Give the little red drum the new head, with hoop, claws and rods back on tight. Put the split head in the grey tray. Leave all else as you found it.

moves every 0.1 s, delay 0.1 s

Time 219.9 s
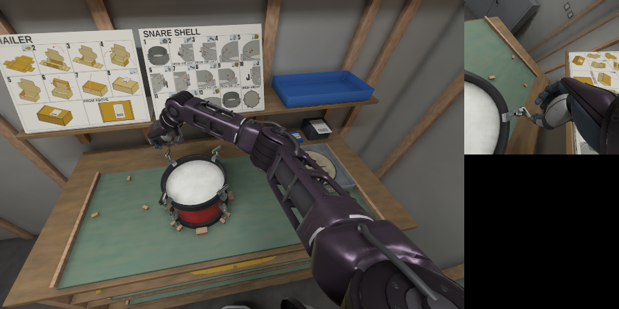C546 R440610367500596526400499501016t513525604i520554605m505554605r492534556l482533550e519573323 E478546

R497515506493500497500
R496520506492500497500
R497519504493500497500
R499517502
R500513500
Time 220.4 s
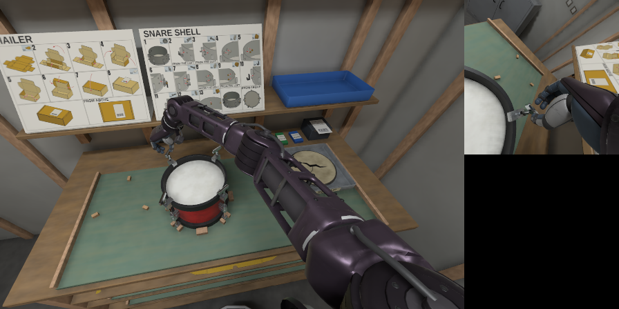C546 R439618369504599516400504501016t513525604i520554605m505554605r492534556l482533550e511573321 E478546

R500508498
hold
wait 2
Rt500504500i500495500m500495500
hold
Rt500504500i500495500m500495500
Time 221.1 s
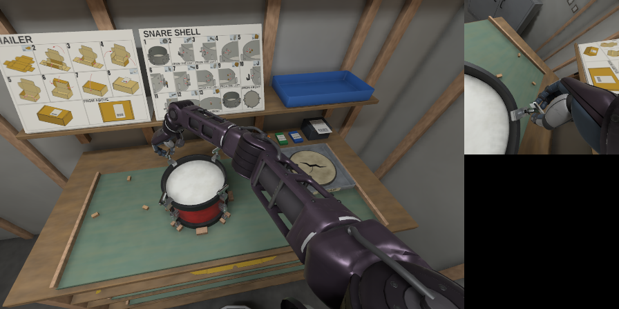C546 R439621370504599516400504501015t513526604i520553605m505553605r492534556l482533550e509574320 E478546

Rt500504500i500495500m500495500
Rt500504500i500495500m500495500
Rt500499500m500497500
Rt500505498i499498499m500498498r500500499l500500499
Rt501510496i499497498m500497497r500500497l500500498
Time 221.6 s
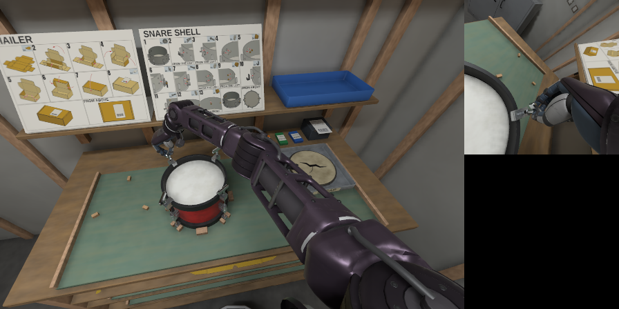C546 R439621370504599516400504501006t513529605i521547606m505547606r492534556l482533550e509574320 E478546

Rt501511496l501500498
Rt501510497m499496498l501501498
Ri499496499r500500498l501501498
Rt501508498r500500498
R499498499r500500498l500500498
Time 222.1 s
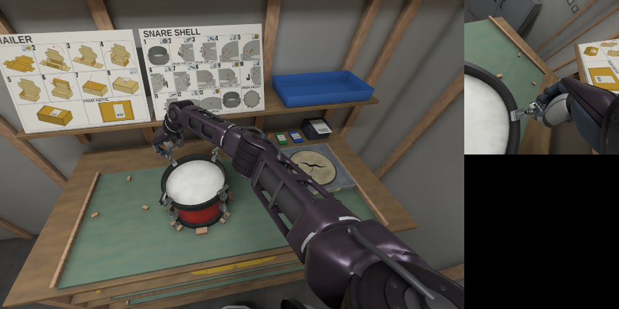C546 R439621369504599516400504501004t513531604i520548605m505547605r492534553l483533548e509574320 E478546

R499497499
R499497498502500501500i499495498r500500498l500500498
R500498494505500502500
R501498491507500503500
R501498491508500503500r500501498l500501498
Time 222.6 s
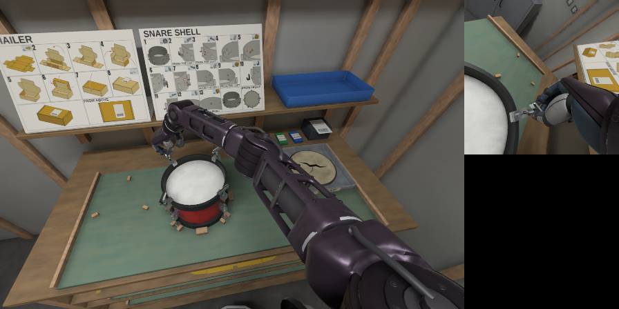C546 R439620369503598519400503501004t513530604i520547605m505547605r492534550l482533545e512575320 E478546

R500499492506500503500
hold
R499499497
Rt500509497r499501499l500501500
hold
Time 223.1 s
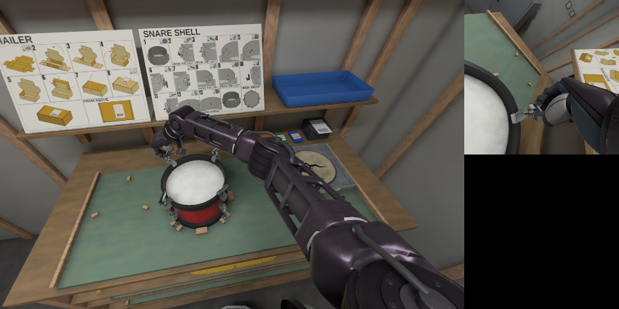C546 R439620367499596527400499501004t513530604i520547605m505547605r492535548l482534543e518578321 E478546

R500499499501500500500
hold
R500499499499500501500
R500499499497500502500
R500500500497500502500
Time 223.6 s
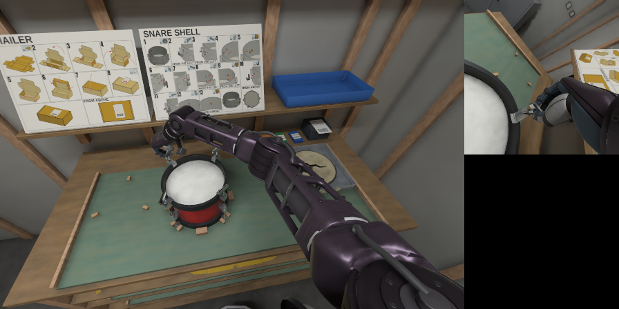C546 R439620367498596527400498501004t512530604i520547605m505547605r491535547l482535543e519578321 E478546

R500501499
hold
hold
hold
R500499499499500501500
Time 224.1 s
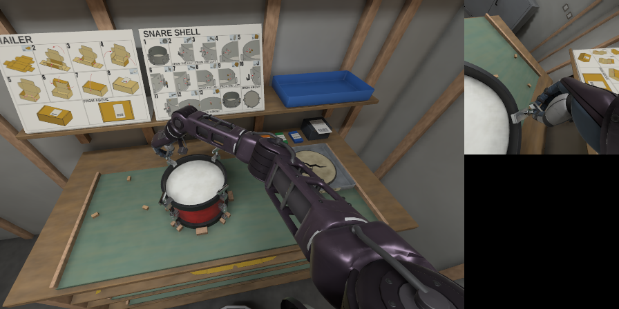C546 R440620367497597524400496501004t512530604i520547605m505547605r491535547l482535543e519578321 E478546

R500499499498500502500
R500500499
R500502499
R499502498
R499502498
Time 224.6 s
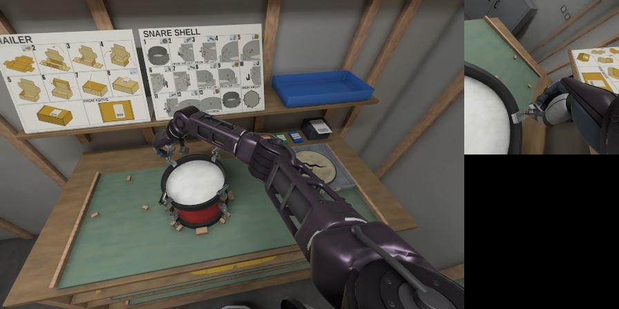C546 R440621367495597522400494501004t512530604i520547605m505547605r491535547l482535543e519579321 E478546

R499502498
hold
hold
R500499499t502509497m500497499r500501499
R500497499
R500497499500500501500
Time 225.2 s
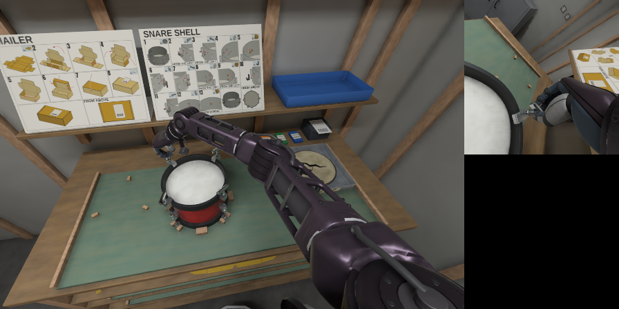C546 R440621367495597522400494501004t512530604i520547605m505547605r491536547l482535543e518579321 E478546

R500498498500500502500
R500500497501500502500
R500501498
R499502499
R499503499
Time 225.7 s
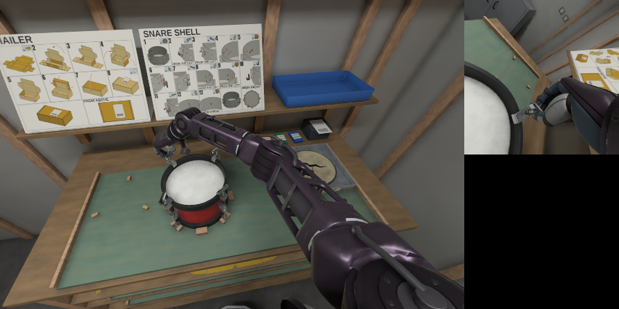C546 R440621367493597523400492501004t513531604i520547605m505547605r491536547l482535543e520580321 E478546

hold
hold
R500499498
R500497498
R499497498501500499500
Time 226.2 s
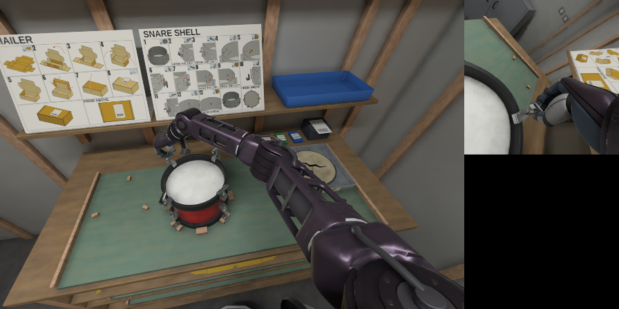C546 R440621367492597523400492501004t513531604i520547605m505547605r491536547l482535543e520580321 E478546

R499498498503500499500
R499499497
R500501498
R499503498
R499503499
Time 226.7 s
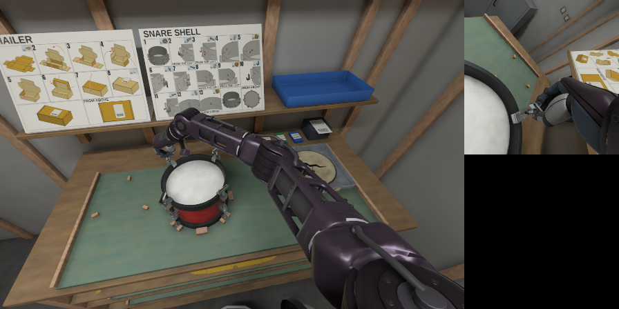C546 R440621367493597525400493501004t513531604i520547605m505547605r491536547l482535543e521580321 E478546

hold
R500502498
hold
hold
hold
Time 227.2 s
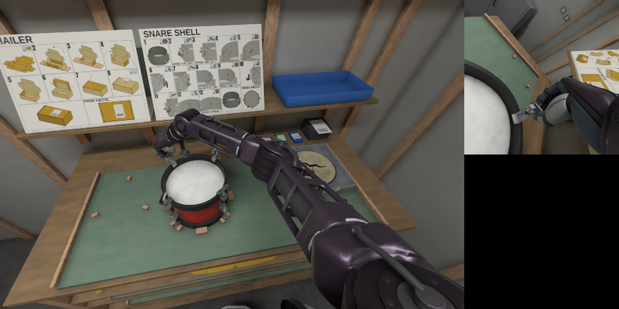C546 R440621367493596525400493501004t513531604i520547605m505547605r491536547l482535543e520580321 E478546

R500499499
R500497499
R499497499501500498500
R498498498502500498500
hold
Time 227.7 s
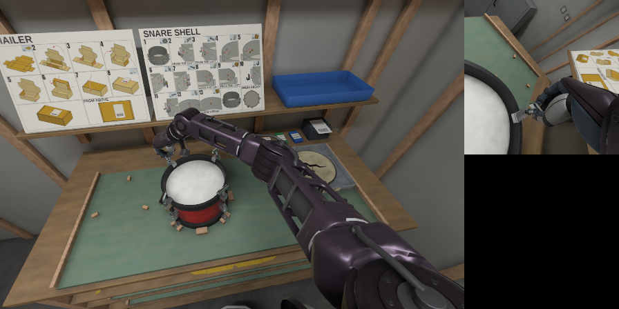C546 R440621367494597526400494501004t513531604i520547605m505547605r491536547l482535543e520580321 E478546

R499501498501500499500
R500502499
R499503499
hold
hold
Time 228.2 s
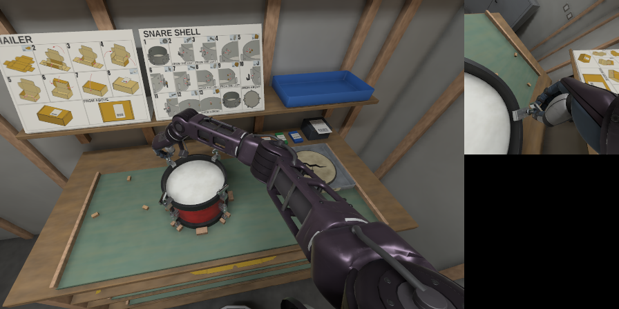C546 R440621367496596527400496501004t513531604i520547605m505548605r491536547l482535543e520580320 E478546

hold
R499499498500500498500t501512496i498492497m500493497r500500501
R498499498500500497500t502516494i498490496m500491496
R498500499
R499500499500502499500t502517493r500500499
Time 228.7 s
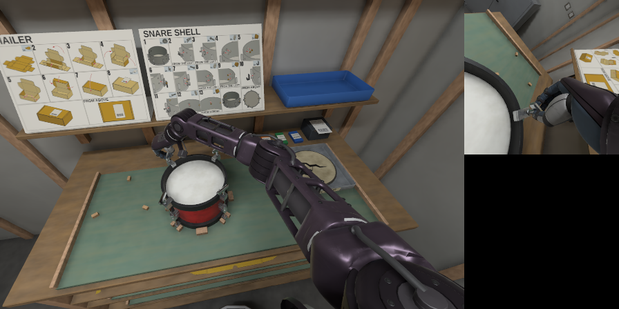C546 R439622367498596527400498501004t513531604i520547605m506547605r491536547l482535543e519579320 E478546

R499500498500509499500
R498500498500517499500
R498500499500524500500
R498500499500528500500
R498500499500529500500
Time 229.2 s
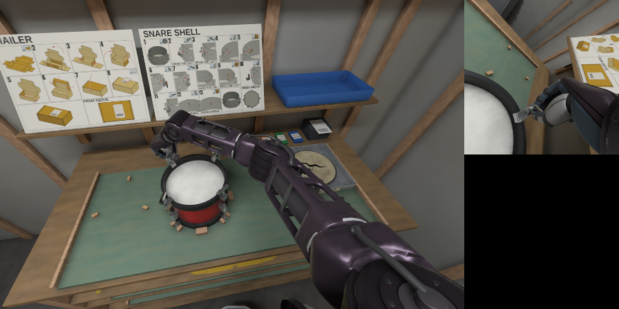C546 R439622367505596526402499522003t512531604i520545605m506547605r491536547l482535543e518580320 E478546

R498500499500530500500e488499498
R498500499500530500500t504517493i498493497
R498499499500528500500
R499497499499519500500
R499495498
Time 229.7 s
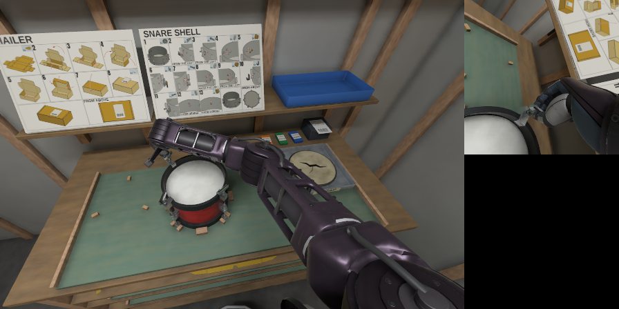C546 R439622367517596520425499566003t512531604i520545605m506547605r491536547l482535543e512580319 E478546

R499495498
Rt505518493m498490495
hold
hold
Rt502509497i499496499m500495498
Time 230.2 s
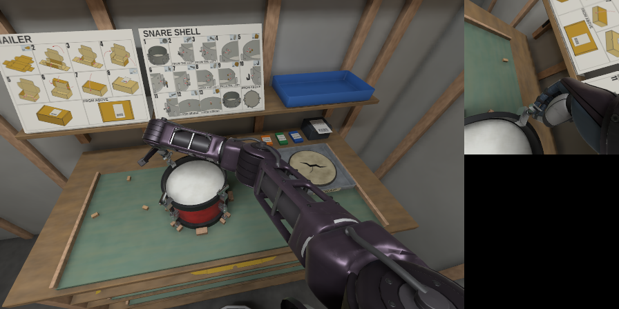C546 R439621367518597518430500571004t513530604i520545605m505547606r491536547l482535543e511580318 E478546

Rt499500500i500499500m501500500
Rt499498500i500502500m501503500
Rt499496500i500504500m501505500
Rt500495500i500506500m500507500r500500501l500500501
Rt500497500i500506500m500505500r500497503l500498504
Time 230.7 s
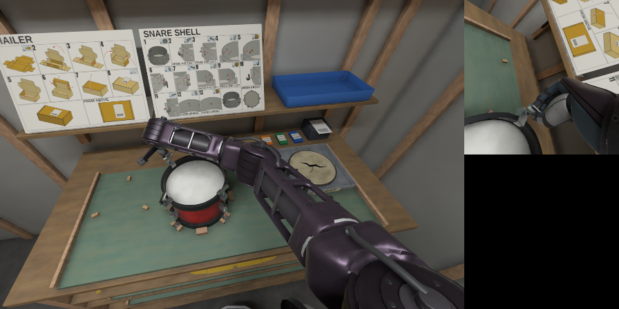C546 R439620367518597519430499571009t512528604i520548605m506550606r491536547l482535543e511579319 E478546

Rm500502500r500498505l500499503
Rr500499503l501498504
Rr500500502l501499503
Rr500501503
R500493498i499500500
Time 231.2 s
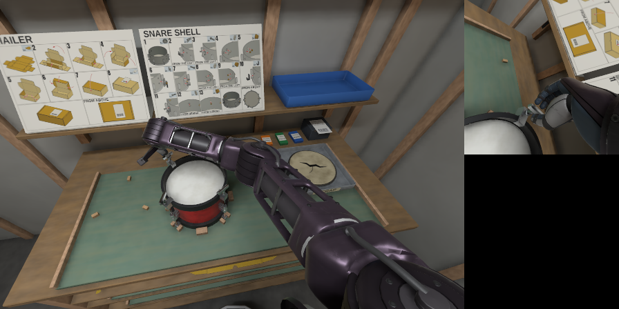C546 R439621367518597518430500571017t512525604i521554605m506554606r492534551l482533548e511579319 E478546

R500482498r500500503l500500502
R501476492499497500500e508483508
R504479481497491501500e518485510
R508485467495484502500e530495508
R510492454492478503500e534504505
